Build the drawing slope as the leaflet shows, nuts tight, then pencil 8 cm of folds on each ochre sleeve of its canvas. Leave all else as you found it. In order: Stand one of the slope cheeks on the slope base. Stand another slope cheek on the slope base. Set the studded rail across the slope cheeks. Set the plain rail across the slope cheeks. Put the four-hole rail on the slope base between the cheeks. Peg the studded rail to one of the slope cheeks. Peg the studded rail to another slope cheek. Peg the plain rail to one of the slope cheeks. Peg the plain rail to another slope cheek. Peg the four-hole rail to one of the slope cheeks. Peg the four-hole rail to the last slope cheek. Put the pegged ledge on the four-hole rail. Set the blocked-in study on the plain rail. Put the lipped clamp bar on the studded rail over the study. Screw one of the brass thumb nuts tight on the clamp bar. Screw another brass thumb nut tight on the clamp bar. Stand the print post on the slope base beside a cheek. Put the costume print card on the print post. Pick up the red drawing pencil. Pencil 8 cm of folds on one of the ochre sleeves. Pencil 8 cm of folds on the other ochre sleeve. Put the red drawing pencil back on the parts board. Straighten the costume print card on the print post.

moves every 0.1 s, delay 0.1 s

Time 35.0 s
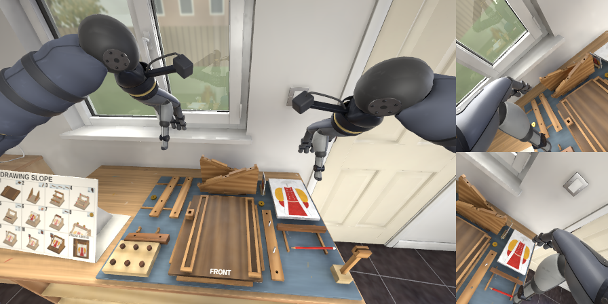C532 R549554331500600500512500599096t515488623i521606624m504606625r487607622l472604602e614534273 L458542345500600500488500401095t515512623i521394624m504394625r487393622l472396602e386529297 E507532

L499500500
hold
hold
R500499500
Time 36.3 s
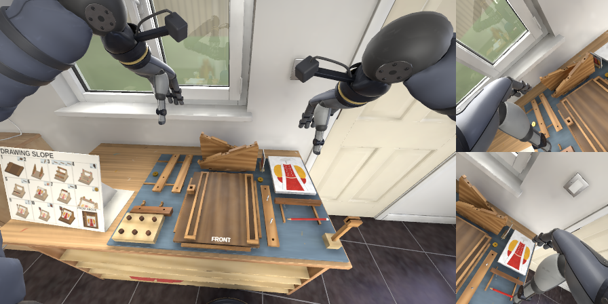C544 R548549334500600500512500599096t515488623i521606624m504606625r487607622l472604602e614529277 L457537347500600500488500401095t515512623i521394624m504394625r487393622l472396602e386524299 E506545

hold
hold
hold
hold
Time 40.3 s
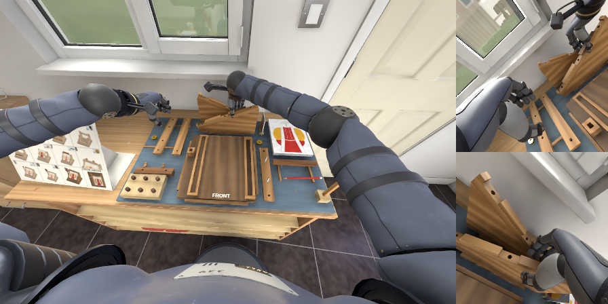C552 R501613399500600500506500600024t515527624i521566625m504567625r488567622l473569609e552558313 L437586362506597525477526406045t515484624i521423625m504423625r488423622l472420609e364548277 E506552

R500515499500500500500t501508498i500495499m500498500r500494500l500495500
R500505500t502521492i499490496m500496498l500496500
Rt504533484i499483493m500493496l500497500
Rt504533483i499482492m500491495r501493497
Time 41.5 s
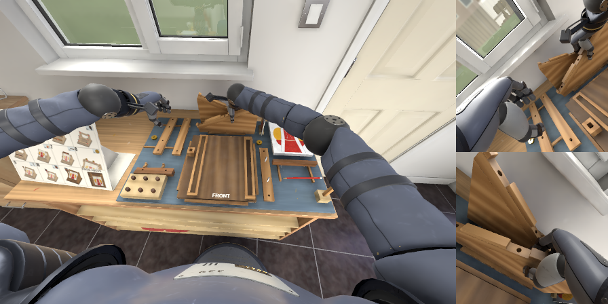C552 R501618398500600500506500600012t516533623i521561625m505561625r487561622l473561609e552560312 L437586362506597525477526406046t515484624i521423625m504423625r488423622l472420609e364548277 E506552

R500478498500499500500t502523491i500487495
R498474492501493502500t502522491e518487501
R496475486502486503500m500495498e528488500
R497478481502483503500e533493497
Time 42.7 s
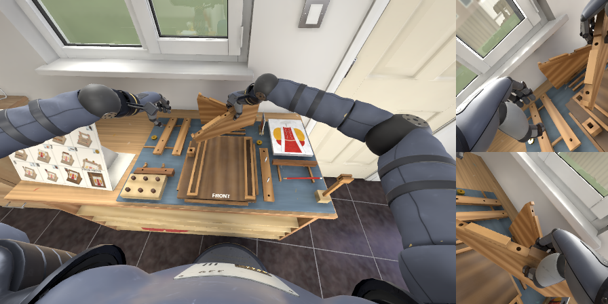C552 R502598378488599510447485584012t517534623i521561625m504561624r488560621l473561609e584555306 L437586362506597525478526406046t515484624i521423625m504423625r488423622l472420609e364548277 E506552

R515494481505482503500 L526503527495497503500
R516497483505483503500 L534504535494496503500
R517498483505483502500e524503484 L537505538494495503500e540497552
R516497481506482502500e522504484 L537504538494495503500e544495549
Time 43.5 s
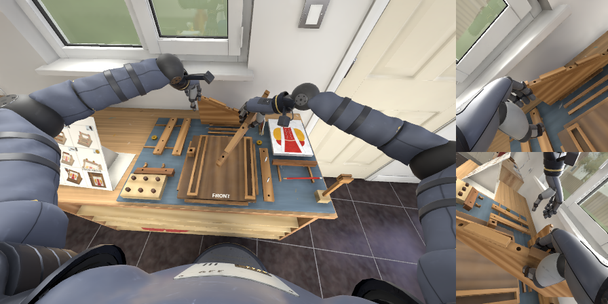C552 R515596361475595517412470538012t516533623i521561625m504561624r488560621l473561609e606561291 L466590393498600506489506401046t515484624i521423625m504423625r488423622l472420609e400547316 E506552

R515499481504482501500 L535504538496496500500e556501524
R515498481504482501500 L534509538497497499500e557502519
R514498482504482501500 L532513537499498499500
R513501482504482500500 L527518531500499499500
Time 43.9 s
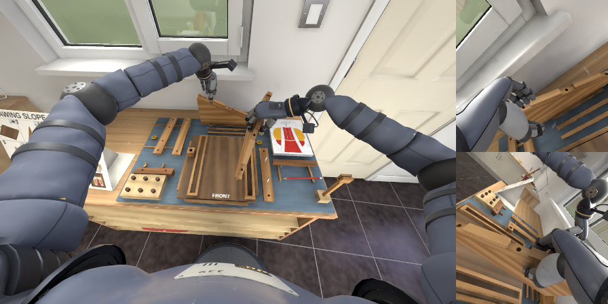C552 R521595353469594516406467510012t516533624i521561625m504561624r488560621l473561609e610566286 L482594409498600500493499400046t515484624i521423625m504423625r488423622l472420609e426548325 E506552

R512503483503483500500 L521519524501499498500
R507501489501489500500 L511512514
R501499496500496500500
hold
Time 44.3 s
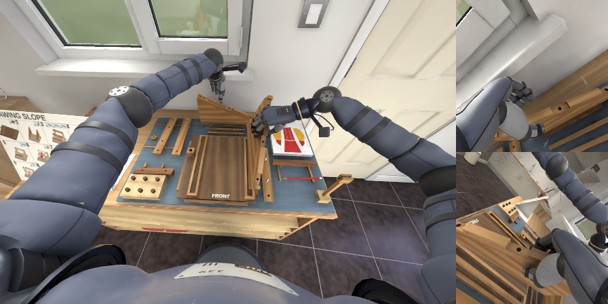C552 R524596348466593514406467494012t516533624i521561625m504561624r488560622l473561609e610568284 L488599415500600500494500400046t515484624i521423625m504423625r488423622l472420609e438551326 E506552

hold
hold
hold
R501498499 L500500500
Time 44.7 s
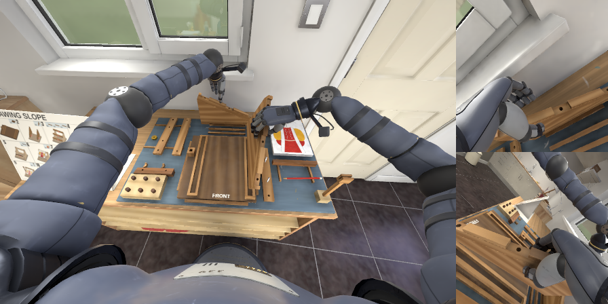C552 R524596348467593514406467494012t516533624i521561625m504561624r488560622l473561609e610568284 L488599415500600500494500400046t515484624i521423625m504423625r488423622l472420609e438551326 E506552

R501498499
R501498499
hold
hold
hold
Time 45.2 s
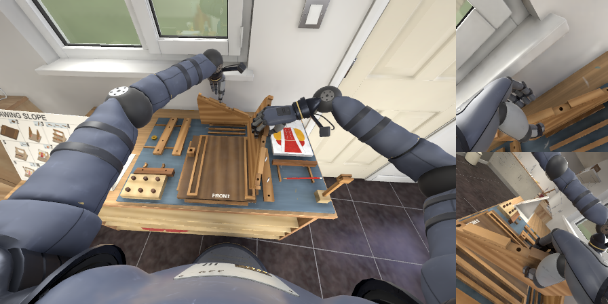C552 R525596348467593514406467494012t516533624i521561625m504561624r488560622l473561609e610568284 L488599416500600500494500400046t515484624i521423625m504423625r488423622l472420609e438551326 E506552

R499505499
R499512499499501500500
R499516499499502500500t498522492
R499515499
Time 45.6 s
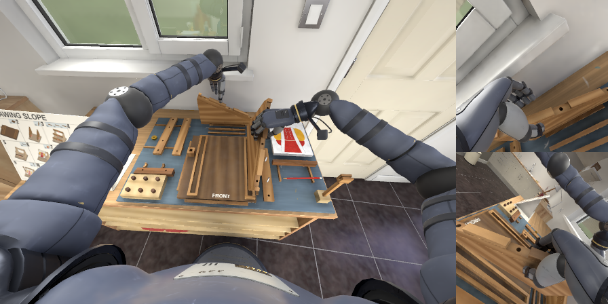C552 R525601348467593513406467496012t516533624i521561625m504561624r488560622l473561609e610570283 L488599416500600500494500400046t515484624i521423625m504423625r488423622l472420609e438551326 E506552

R500513499
R501512499
R504508499
R505503498499500499500
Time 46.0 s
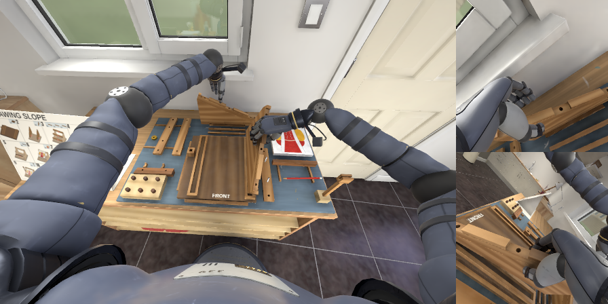C552 R525607348467593513406467496013t515533624i521560625m504561624r488560622l473561609e610573282 L488599416500600500494500400046t515484624i521423625m504423625r488423622l472420609e438551326 E506552

R499500498499501494500
R491499499500502489500t499521491i499487495e496484512
R486498499500502487500m500496498
R487499499499502487500t498521492
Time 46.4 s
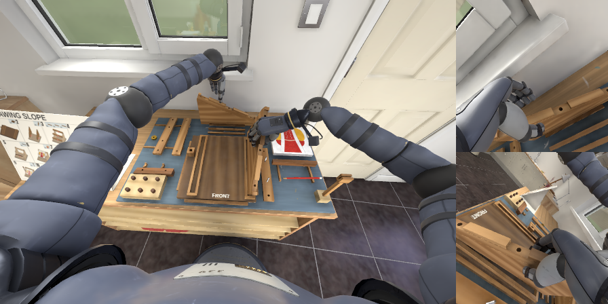C552 R523607348480597513402480499012t515533624i521560625m504561624r488560621l473561609e608567286 L488599416500600500494500400046t515484624i521423625m504423625r488423622l472420609e438551326 E506552

R489501499498501489500t499523491m500495498
R492503499498501492500t499524490i499485494
R493503500498501493500t499526490i499484494m501493498
R493504500497501494500
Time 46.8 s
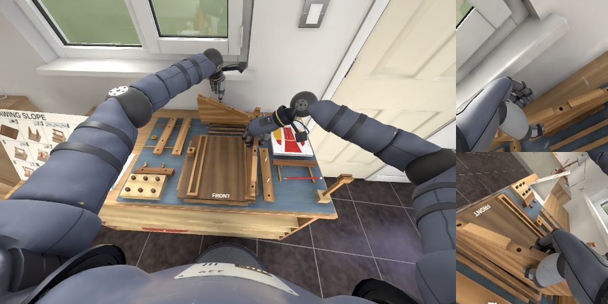C552 R519609348494599510400494501012t515533624i520560625m504560625r488560621l473561609e604564292 L488599416500600500494500400046t515484624i521423625m504423625r488423622l472420609e438551326 E506552

R495506502495500496500
R498508503494500499500
R500509504494500501500t500523492i500486495m500494498
R500509504494499501500t500522492
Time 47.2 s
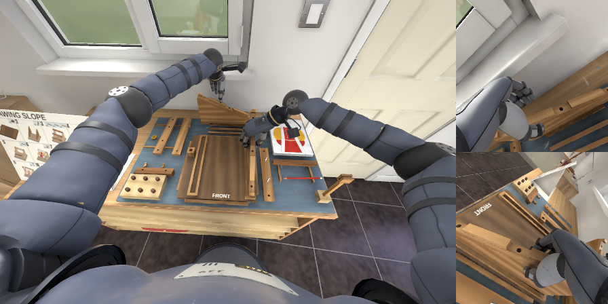C552 R518613349497600502400497502012t515533624i520560625m505560625r488560621l473561609e599565295 L488599416500600500494500400046t515484624i521423625m504423625r488423622l472420609e438551326 E506552

R500506502t500521492i500487495
R499503501499500500500t499520493m500495498r500497499
Rt499519494i499488496
R501503500
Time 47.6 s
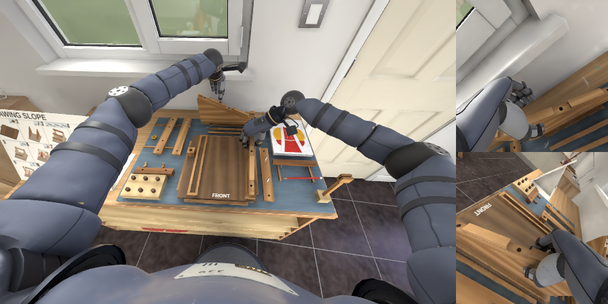C552 R518614351497600499400497502013t515533624i521560625m504560625r488560621l473561609e598566297 L488599416500600500494500400046t515484624i521423625m504423625r488423622l472420609e438551326 E506552

Rt499519494
hold
R501504500t499514495i500491497m500497498r500498499 L500503500t500495500i500504500m500504500r500504500l500504500
R501502500t500505499i500497499m500499500r500499500 L500518500t500487500i500512500m500512500r500512500l500512500
R501500500t500499500i500501500m500501500r500501500l500501500 L500534500r500512500l500512500
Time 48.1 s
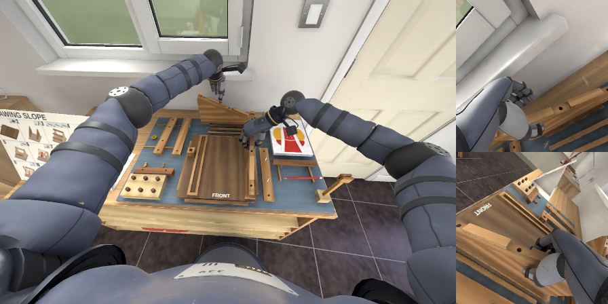C552 R518614351497600499400497502013t515532624i520560625m504561625r488560621l473561609e598566297 L488600416500600501494501400041t515481624i521425625m504425625r488425622l472422609e438551326 E506552

Rt500498500i500502500m500502500r500502500l500503500 L500541500499500500500t500489500i500512500m500512500r500512500l500512500
R500500500t500497500i500503500m500503500r500504500l500504500 L500539500t500498500i500503500m500502500r500505500l500505500
R500498500t500496500i500504500m500504500r500505500l500505500 L500527499t501490497i500505498m500503499r500505500l500505500
R500495500t500489500i500512500m500511500r500510500l500511500 L500514499t500498500i500503500m500503500r500504500l500503500
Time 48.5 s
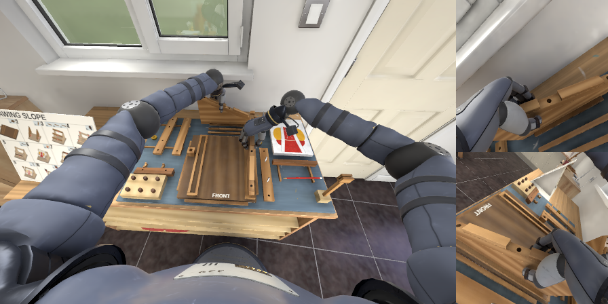C552 R518614350497600498400497502019t515529624i520563625m504563625r488563622l473564609e598566296 L488617415500600499494499400018t515470624i521437625m504436625r488437622l472435609e440559325 E506552

R500488500t500487500i500514500m500514500r500511500l500513500 L500505500t500500501m500504500r500501500l500503500
R500479500r500511500l500512500e502487502 L500503500t500503501i500497501m500504501
R500468500r500507500l500508500e502482503 Lt501486496i500504498m500501499r500503499l500501500e500497500
R502462497r500504500e504481501 Lt503472488i499512495m500504497r500504498
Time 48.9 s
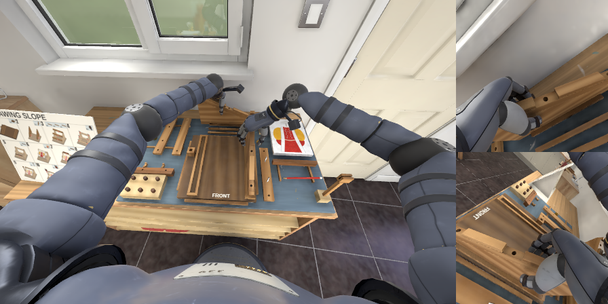C552 R518605350497600498400497502046t515517625i520578625m504578625r488577622l473579609e598561297 L488619415500600499494499400015t515469625i521438625m504439626r487439622l472439609e441561325 E506552

R510467485500500501500 Lt504467485i499516494m500506496r500505498
R520480474500500502500 L500498500500500500500t504470487i499514495m500508497l501503499
R530498471501501502500 L500498500t504470485i500516494m501508496r501506498
R535516474 Lt504470486
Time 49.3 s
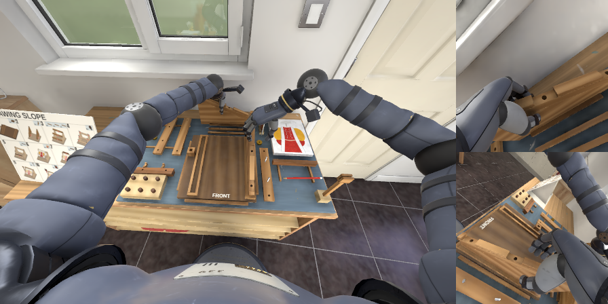C552 R526596341495600500400495502047t515516624i520578625m504578625r488578622l473581609e609558289 L488619415500600499493499400012t515466624i521439625m504438625r487439622l472439609e441560325 E506552

R534530481500501500500 L500495500t504471487i499514495m501507497l500502500
R528540488500501499500e518512475 L500490500t503472487m500507497r501505498
R517547493500501498500e508512486 L500483500t503473488i499513495
R506549496501502498500 L498478499500501500500t503474488
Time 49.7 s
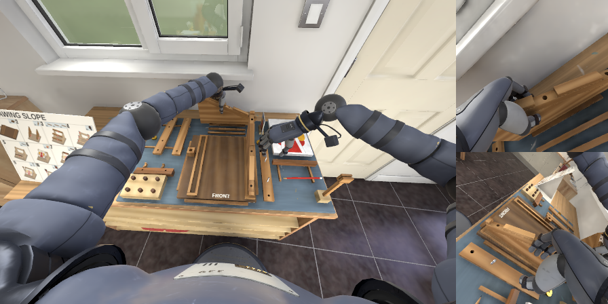C552 R538613335496600500400496504047t515516625i520578625m504578625r488578622l473581609e616563278 L488616415500600499493499400012t515466624i520439625m504438625r488439621l472439609e439559325 E506552

R498545499501502497500 L488478495501507499500t503474489r500504499
R494537500500501497500 L477480491501514498500t501476490
R494521500 L470482487502518498500i499516494l500499500
L469481485502518497500
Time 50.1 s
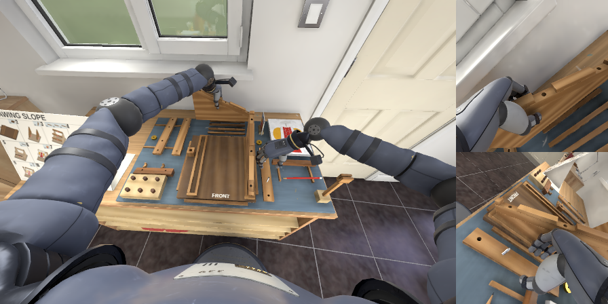C552 R537629335499600500400499506047t515516625i520578625m504578625r488578622l473581609e614570279 L480608412502600501476502403012t518465623i521437625m504439625r488440621l472441609e424557324 E506552

L471482484502518497500
L472482483503519497500t499476490l500501500
L472484481503519497500e459498483
L472485480503518497500
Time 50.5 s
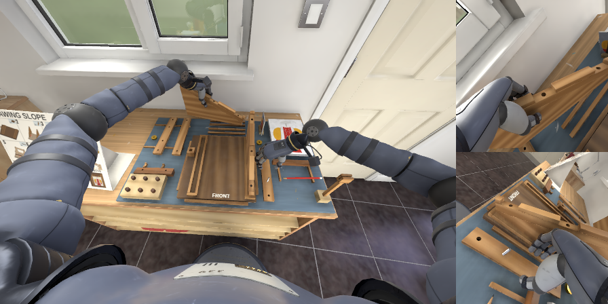C552 R537629335499600501400499506047t515516625i520578625m504578625r488578622l473581609e614570279 L467601405506600504450507414012t517465623i520437625m504439624r488441621l472441609e404557318 E506552

L475486477504518497500
L479487474504518497500
L485488471504517497500
L492491468505517497500
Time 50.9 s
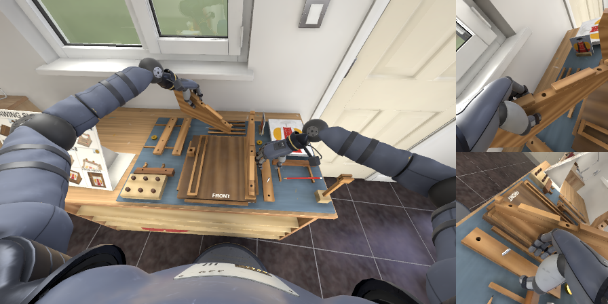C552 R537629335499600501400499506047t515516625i520578625m504578625r488578622l473581609e614570279 L458596394512599509430514430012t517465623i520437625m504439624r488441621l473441609e390558309 E506552

L499494466505518497500
L504496467504518497500
L507498468504518497500t498476490i500515495l500499500
L508500468505518497500e488504487
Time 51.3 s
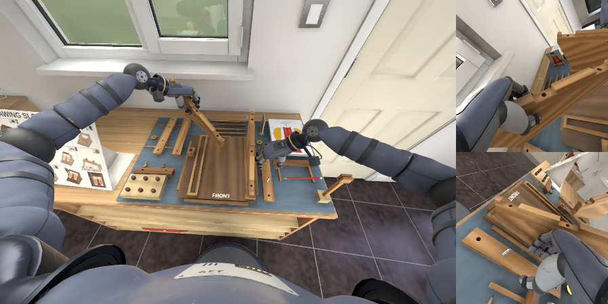C552 R537629335499600501400499506047t515516625i520578625m504578625r488578622l473581609e614570279 L459595380519597512415522453012t517465623i520438625m504439625r488441621l473441609e382561302 E506552

L506500469505518497500
L504500470504518498500
R500500499500500499500 L501499470504518498500
L499499471504518498500
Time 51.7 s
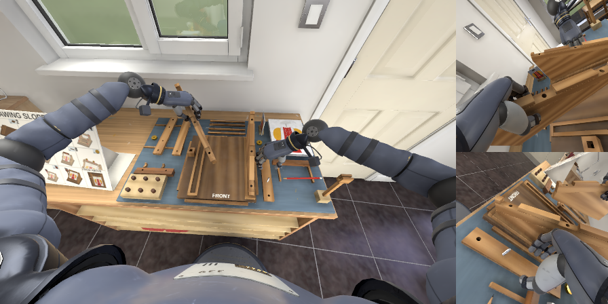C552 R537629335500600501400500506047t515516625i520578625m504578625r488578622l473581609e614570279 L461595369524596513407527476012t516466623i521438625m504439625r488440621l473440609e379563298 E506552

L495499472504517498500
L494500473504518497500
L492501475503518498500
L492502478503517498500t498477490i500513495m500506498l500501500
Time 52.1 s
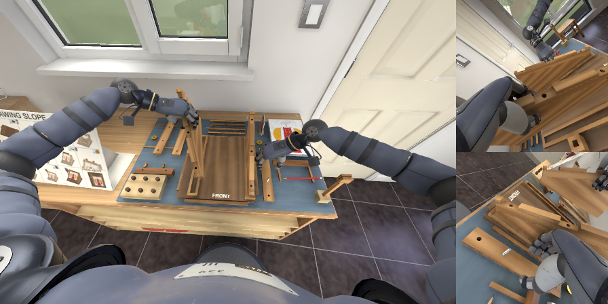C552 R537629335500600501400500506047t515516625i520578625m504578625r488578622l473581609e614570279 L459596356532594512405531507012t516466624i521438625m504439625r488440622l473440609e375566292 E506552

L495501487502510499500
L498500495500503500500
hold
hold
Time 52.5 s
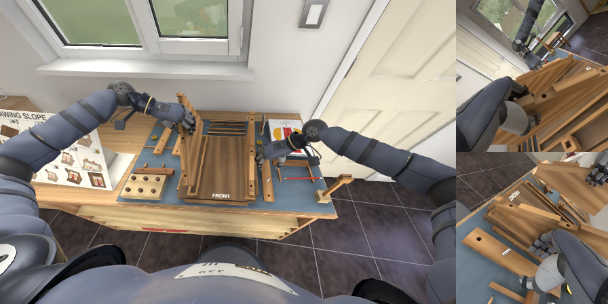C552 R537629335500600501400500506047t515516625i520578625m504578625r488578622l473581609e614570279 L457596352534594511407532516012t515466623i521438625m504439625r488440622l472440609e374566290 E506552

L501506501499501499500
L501514501e502505501
L500518500500502498500e502505501
L499517500500502498500e502506500
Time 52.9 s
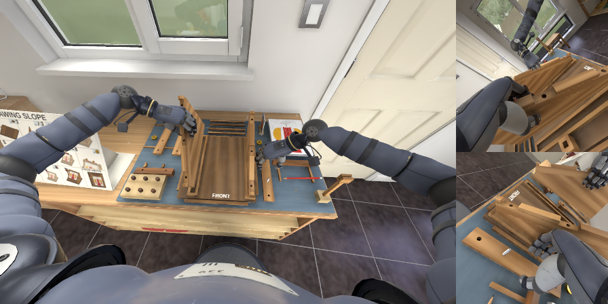C552 R537629335500600501400500506047t515516625i520578625m504578625r488578622l473581609e614569279 L458602353535593509407534518012t515466623i521438625m504439625r488440622l472440609e375568291 E506552

L500515500e502506500
L499512500
L496507499
L495503499500500501500
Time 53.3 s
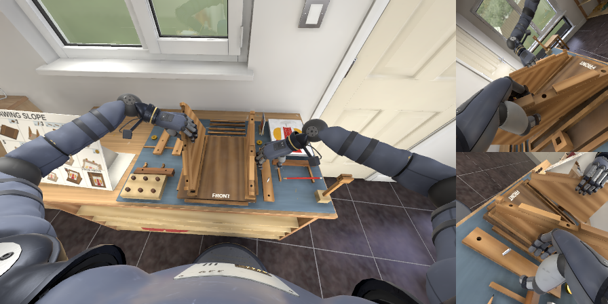C552 R537629335500600501400500506047t515516625i520578625m504578625r488578622l473581609e614569279 L457608353536593509408534518012t515466623i521438625m504439625r488440622l472440609e375570290 E506552

L500500498501499506500
L508499497501498511500
L513498497501498513500
L514499498500499513500
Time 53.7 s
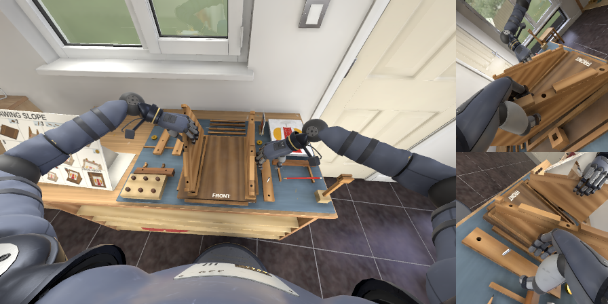C552 R537629335500600501400500506047t515516625i520578625m504578625r488578622l473581609e614569279 L459608352523597510404521516012t516466623i521438625m504439625r488440622l472441609e376568293 E506552

L511501498499499511500
L508503499499499508500
L507504498498499507500
L507504499498499506500
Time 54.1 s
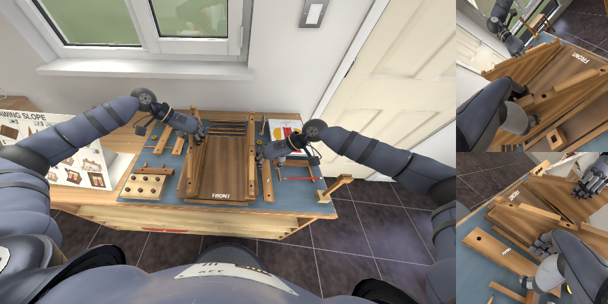C552 R537629335500600501400500506047t515516625i520578625m504578625r488578622l473581609e614569279 L462610351509599508401508515012t515466623i521438625m504439625r488440622l472440609e380567298 E506552

L505506501496500504500
L502508503494500502500
L500509504493500500500
L500509504494500500500
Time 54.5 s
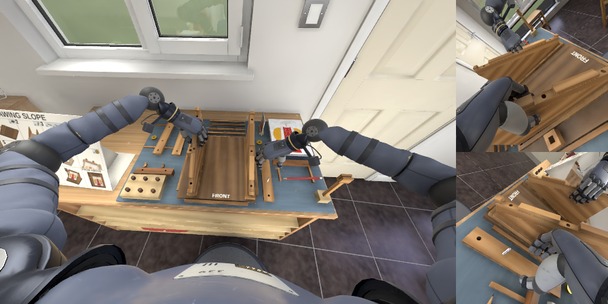C552 R537629335500600501400500506047t515516625i520578625m504578625r488578622l473581609e614569279 L463614353505600501401505514012t515466623i521438625m504439625r487440622l472440609e384568301 E506552

L500506502
L501503501499501500500
L500503501
hold
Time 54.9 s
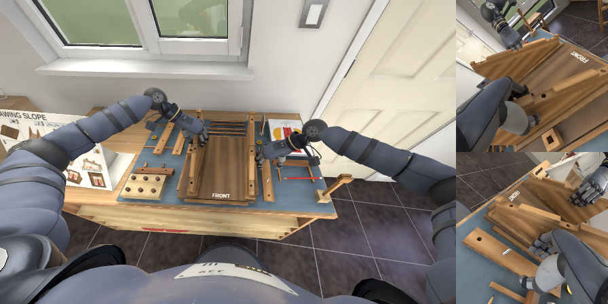C552 R537629335500600501400500506047t515516625i520578625m504578625r488578622l473581609e614570280 L464615354505600498401505514012t515466623i521438625m504439625r487440622l472440609e386569303 E506552

R500500501
Lt499476490i499514495m501507497
R500501501
R500504502
R500509502500501501500
R500516501
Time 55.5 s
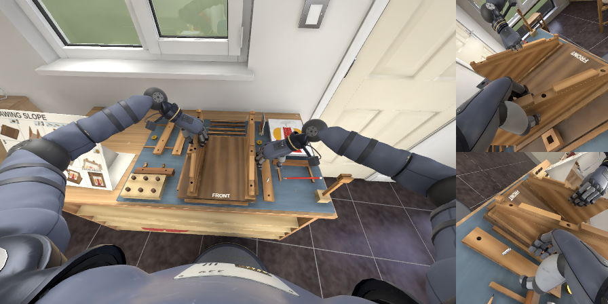C552 R537629336500600501400500506047t515516625i520578625m504578625r488578622l473581609e614570280 L464615354505600498401505514012t515466623i521438625m504439625r487440622l472440609e386569303 E506552

R500520500 L500503500
R500518501
R500513500
R500506500
